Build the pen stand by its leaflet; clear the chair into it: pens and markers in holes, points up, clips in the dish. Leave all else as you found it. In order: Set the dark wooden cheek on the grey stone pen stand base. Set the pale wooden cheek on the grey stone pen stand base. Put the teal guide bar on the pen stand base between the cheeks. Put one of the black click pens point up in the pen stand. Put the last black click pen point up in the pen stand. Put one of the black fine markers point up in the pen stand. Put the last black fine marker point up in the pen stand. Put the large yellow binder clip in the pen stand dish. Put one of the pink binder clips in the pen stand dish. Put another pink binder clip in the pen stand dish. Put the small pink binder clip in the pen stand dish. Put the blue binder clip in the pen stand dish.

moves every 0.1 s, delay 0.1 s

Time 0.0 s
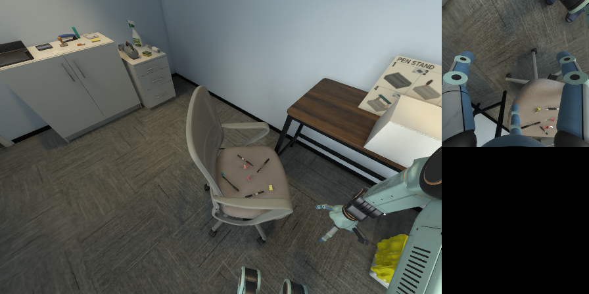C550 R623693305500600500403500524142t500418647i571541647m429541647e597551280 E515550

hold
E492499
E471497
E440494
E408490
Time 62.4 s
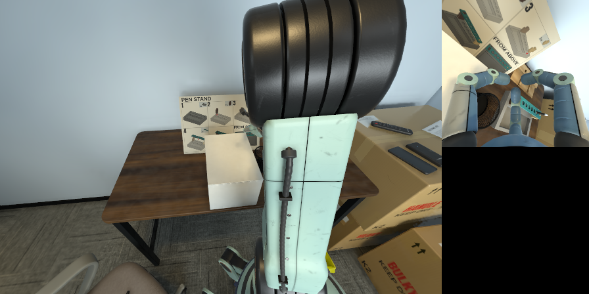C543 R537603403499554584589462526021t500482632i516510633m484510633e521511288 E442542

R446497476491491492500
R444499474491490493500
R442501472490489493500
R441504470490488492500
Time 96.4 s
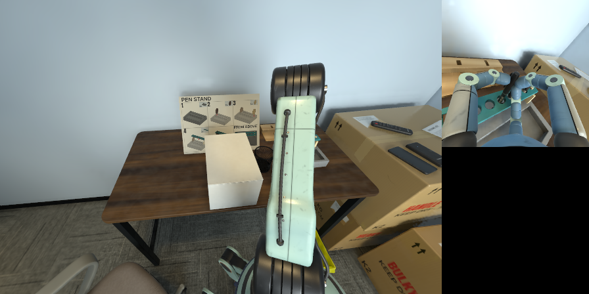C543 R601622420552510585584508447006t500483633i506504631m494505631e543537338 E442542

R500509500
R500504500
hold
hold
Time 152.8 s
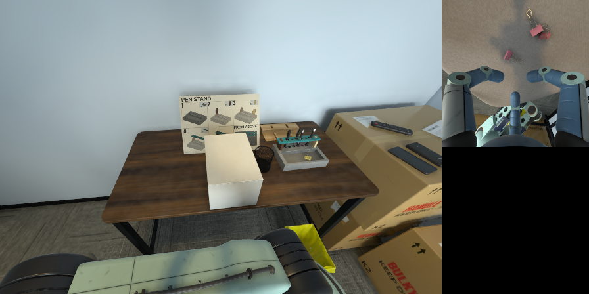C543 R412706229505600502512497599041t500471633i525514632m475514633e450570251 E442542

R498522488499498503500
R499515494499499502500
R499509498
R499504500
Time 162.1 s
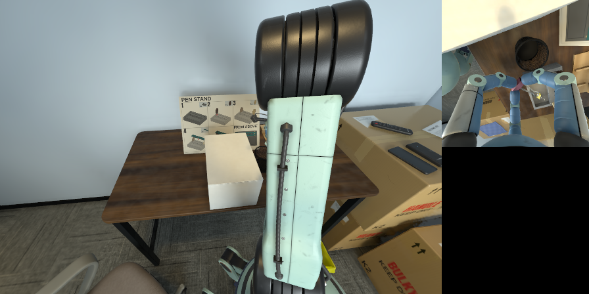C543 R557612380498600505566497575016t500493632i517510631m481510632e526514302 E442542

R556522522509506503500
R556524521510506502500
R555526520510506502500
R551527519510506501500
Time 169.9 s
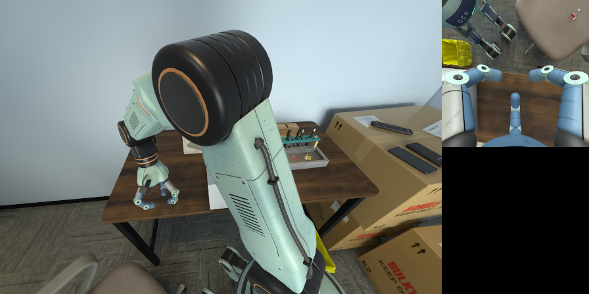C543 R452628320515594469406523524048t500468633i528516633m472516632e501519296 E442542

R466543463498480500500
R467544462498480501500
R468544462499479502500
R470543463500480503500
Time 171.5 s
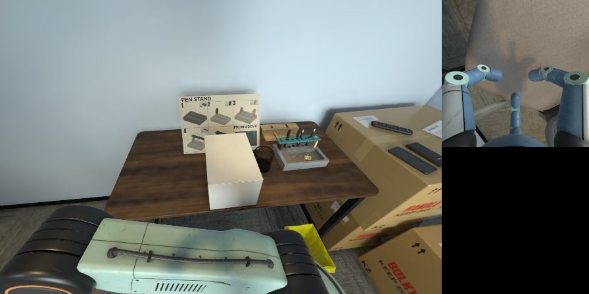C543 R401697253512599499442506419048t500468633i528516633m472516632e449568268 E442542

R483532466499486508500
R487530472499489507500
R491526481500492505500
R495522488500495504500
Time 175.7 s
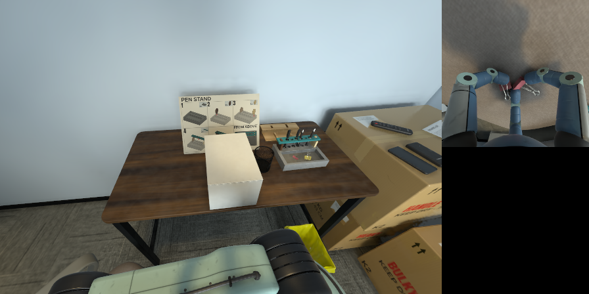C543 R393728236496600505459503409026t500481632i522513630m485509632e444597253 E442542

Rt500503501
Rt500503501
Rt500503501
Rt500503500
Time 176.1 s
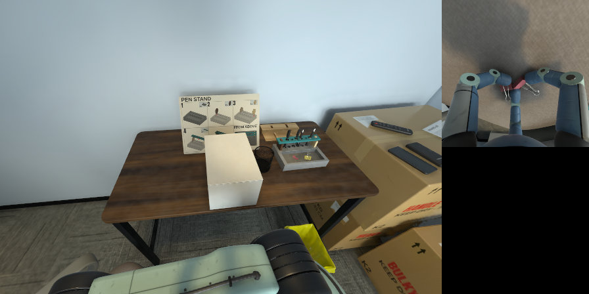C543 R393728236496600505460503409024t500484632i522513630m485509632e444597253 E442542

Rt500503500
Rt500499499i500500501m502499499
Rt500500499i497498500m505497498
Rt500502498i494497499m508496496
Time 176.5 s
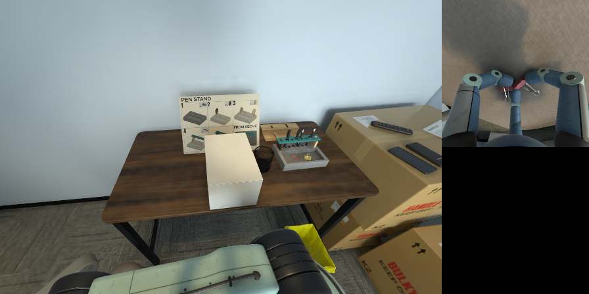C543 R393728236496600505460503409022t500487632i522513630m484509632e444596253 E442542

Ri495497499m506497496
Rm506497497
Ri496498500
Rt500503498m505497497
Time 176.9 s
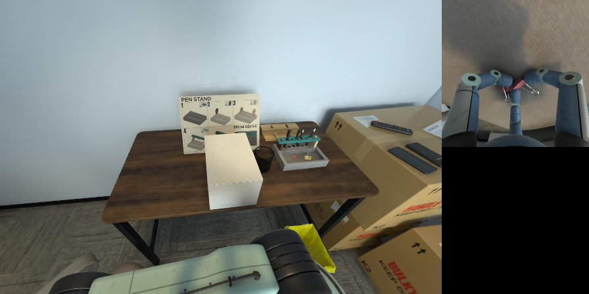C543 R393728236496600505460503409020t500486631i521512629m486508631e444597253 E442542

hold
hold
R500497500
R500491500
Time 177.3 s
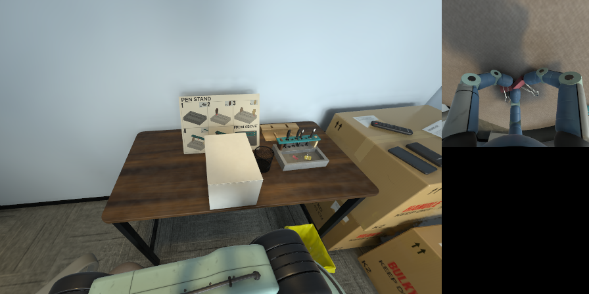C543 R393728236496600505460503409020t500486631i521512630m486508631e444597253 E442542

R500484500t500502499i497499499m505498498
R501480500
R500483500i496499498m505499498
R500488500m505499497
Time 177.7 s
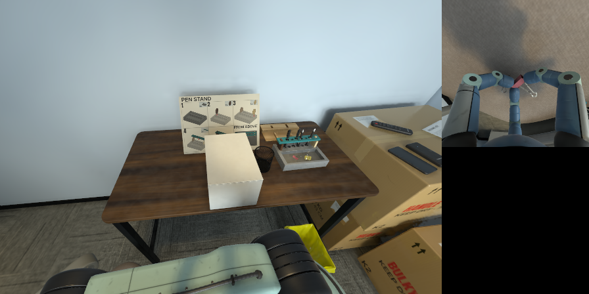C543 R393722236495600505459503409018t500488630i521511631m487506631e444591253 E442542

R499493500
hold
R500500500
hold
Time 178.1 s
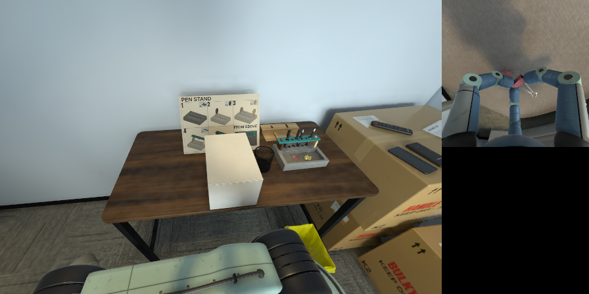C543 R393719236496600505459503409018t500488630i521511631m487506631e445588253 E442542

R500499500
R500490501
R500480502
R502470507501502498500
R505463514501503496500
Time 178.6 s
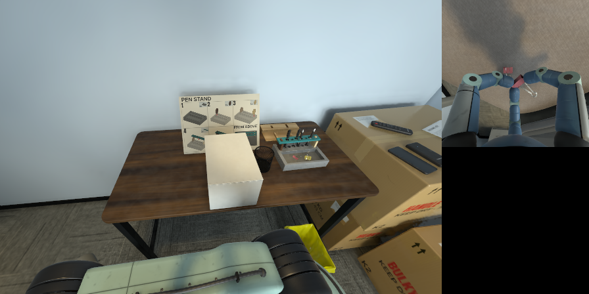C543 R393711237497600506459504409018t500488630i521511631m487506631e446581255 E442542

R511459526501505494500
R517461536501508492500
R522462541501509490500
R527464544500510488500
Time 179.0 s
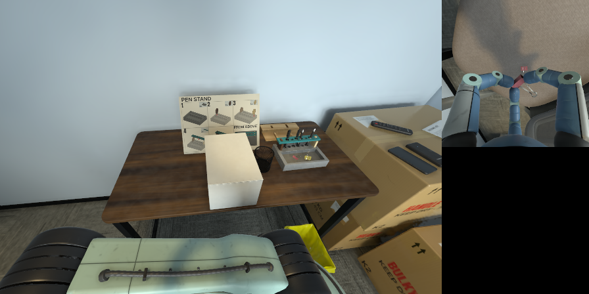C543 R399696249505600507451508413018t500488630i521511631m487506631e449569261 E442542

R531465544499511488500t500501499
R532465543499511488500
R533465541498510488500
R534465539497510488500
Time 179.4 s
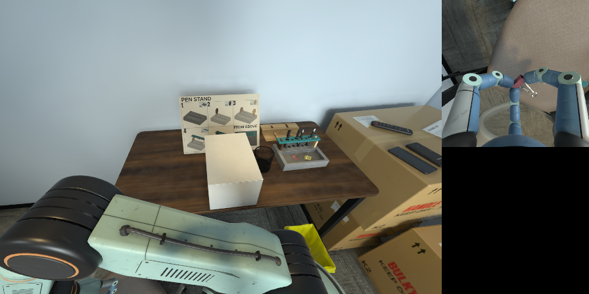C543 R412681268522597503440516421017t500488630i521511631m487506631e454556273 E442542

R535464538496511488500
R536462538496511489500
R535462536495510490500
R536460536495510491500
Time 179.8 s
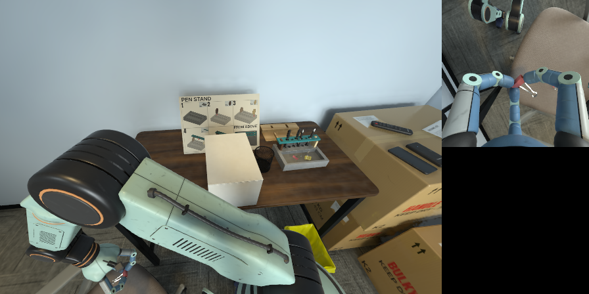C543 R428665284536593493432521430017t500488630i521511631m487506631e463545284 E442542

R535460535495510493500
R535459535494511494500
R535458536494511495500
R535458536495510496500
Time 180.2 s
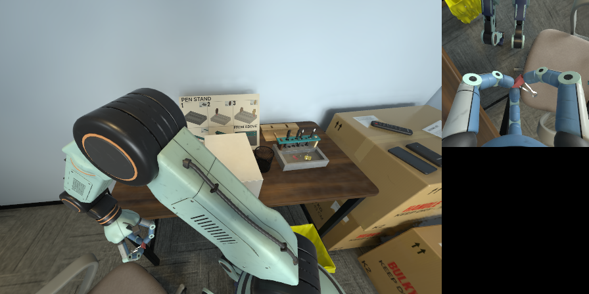C543 R443647298542588479423522440017t500488630i521511631m487506631e476534293 E442542

R534459535495509497500
R536459535496509498500
R537461535497509499500
R538462535498509500500
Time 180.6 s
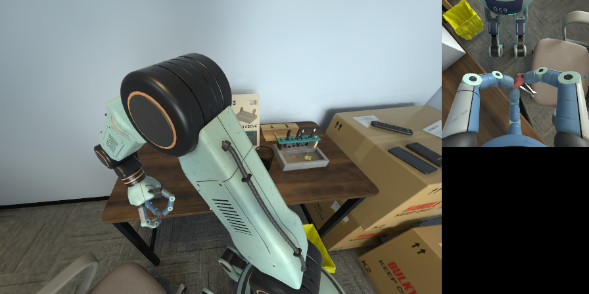C543 R458629313539586467416520450017t500488630i521511631m487506631e490525297 E442542

R540463534498509501500
R542465533499509501500
R544468533500509501500
R546470532500510500500
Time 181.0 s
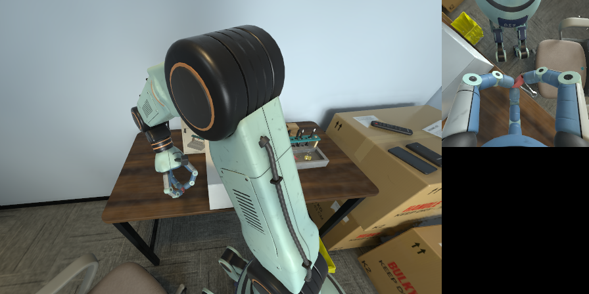C543 R474614328532586460409516462017t500489630i521511631m487506631e504518297 E442542

R550473532501510500500
R553477532501510500500
R555482531502511500500
R557488530502511499500
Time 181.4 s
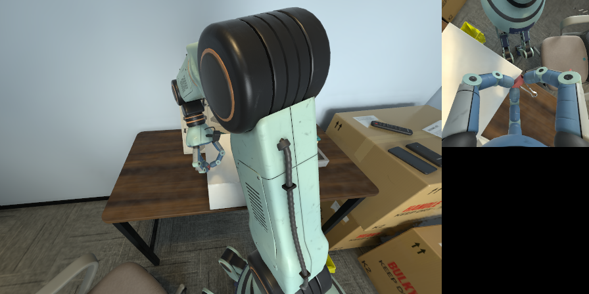C543 R496603341523587456404514477017t500489630i521511631m487506631e512515295 E442542

R559493528502511499500
R559497527502511499500
R560501527502511499500
R560504526503511500500
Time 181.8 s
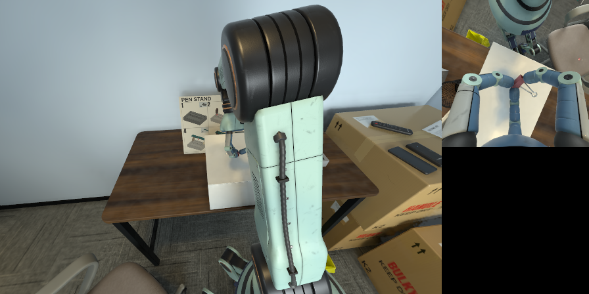C543 R520600353515588455401514495017t500489630i521511631m487506631e517515299 E442542

R560508524504511501500
R561511524505510501500
R560514523505510501500
R558516523507510501500
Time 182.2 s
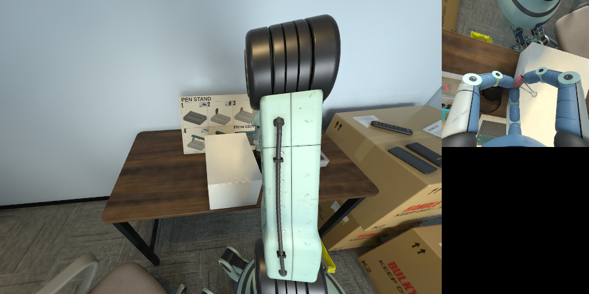C543 R545604364506591458401511511017t500489630i521511631m487506631e524517309 E442542

R559519524509509501500
R558520524510509501500
R557521524510509501500i495499498
R556521525512508500500
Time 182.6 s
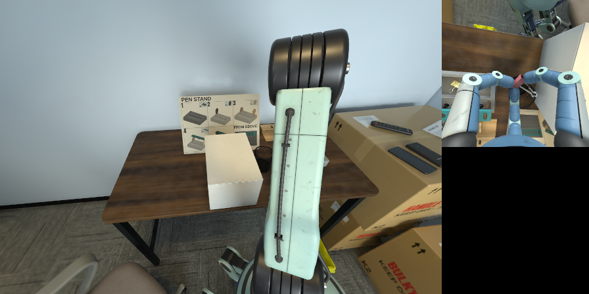C543 R569611374497595469404506527017t500489630i521511631m487506631e535521319 E442542

R556522525513508500500
R557523525514508499500
R556524524514508499500
R555525523514508498500m505499497
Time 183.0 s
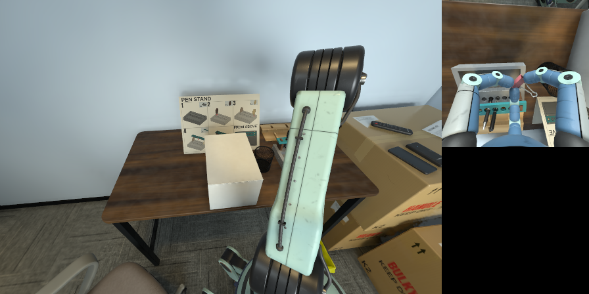C543 R593621386493599487408499538017t500489630i521511631m487506631e549527326 E442542

R552525522513508498500
R549526520512508497500
R542526517511506497500
R534525515509505497500
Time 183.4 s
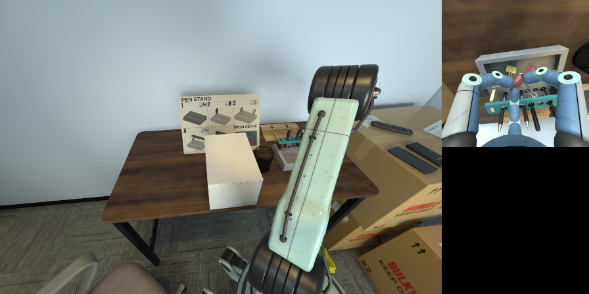C543 R614632395495600505413493548017t500489630i521511631m487506631e562535331 E442542

R523523512506504498500
R515522510505503498500
R508517506
R503511503
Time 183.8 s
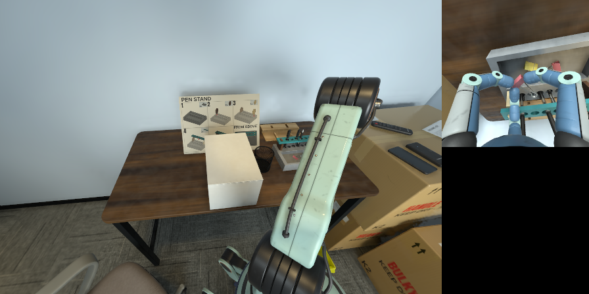C543 R623642400497599513415491552017t500489630i521511631m487506631e570543335 E442542

hold
R500502501
hold
hold
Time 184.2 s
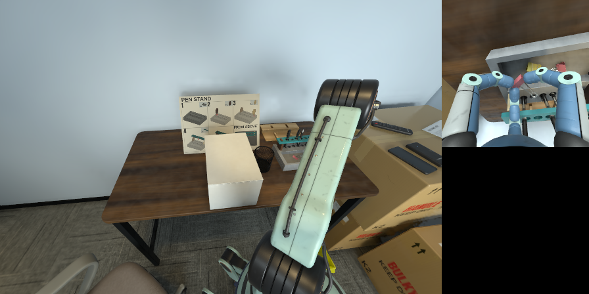C543 R623643401498599514415491552017t500489630i521511631m487506631e570543336 E442542

R500502500500506501500
R500503500500511501500
R500505500500512501500
R500506500500510501500
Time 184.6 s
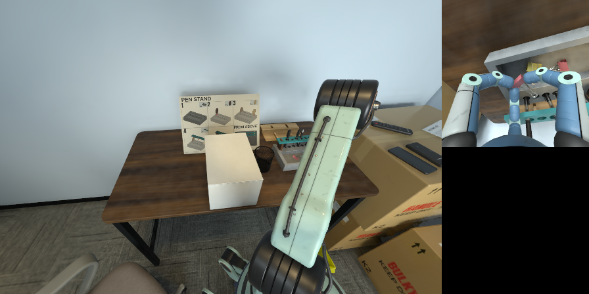C543 R623644401498599514422490562017t500489630i521511631m487506631e570544336 E442542

R500507500500506501500
R500507500
R500506500
R500504500
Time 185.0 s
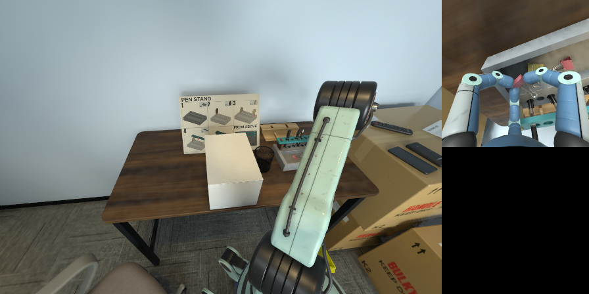C543 R623647401498599514426489566017t500489630i521511631m487506631e571544336 E442542

hold
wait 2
Ri498499499m503500499
Rt500500501i499500500m501500500
Rt500498500i502501500m498501500
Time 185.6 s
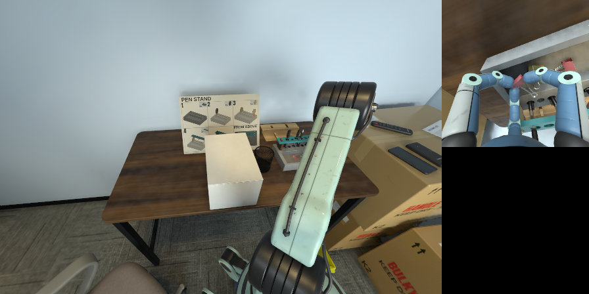C543 R623647401498599514426489566017t500489630i521511631m487506631e571545337 E442542

Rt500495500i503502500m496502500
Rt500487502i507505504m491506500
Rt500488502i504504501m492506501
Rt500491501i500501500m494505501
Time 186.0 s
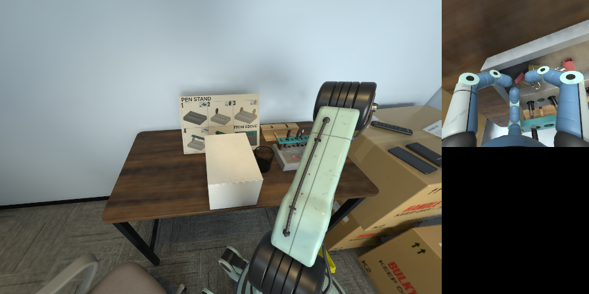C543 R623647401498599514426489566027t500483630i525513632m483508631e571545337 E442542

Rt500496501i497499499m497503501
Rt500498501
Ri498499500m499501501
hold
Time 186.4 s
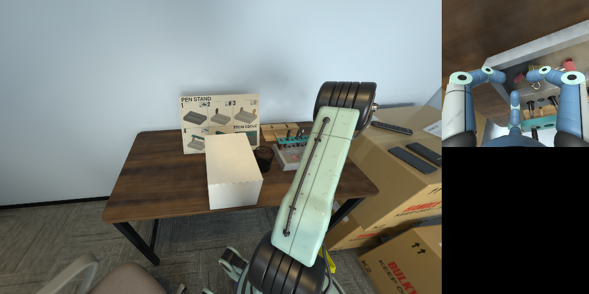C543 R623647401498599514426489566038t500473632i524514632m477513632e571545337 E442542

hold
R500495499
R500488499
R500482498
R500480496
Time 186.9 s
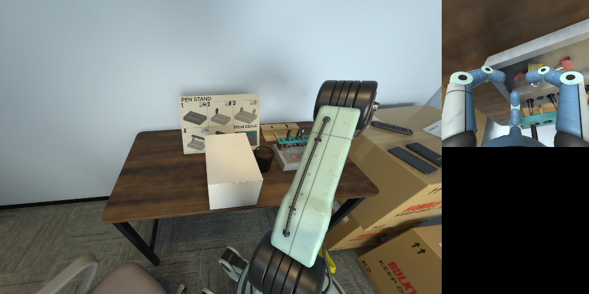C543 R623645401498599514425489566038t500473633i524513632m477513633e571544336 E442542

R501482496
R500487498
R500493500
hold
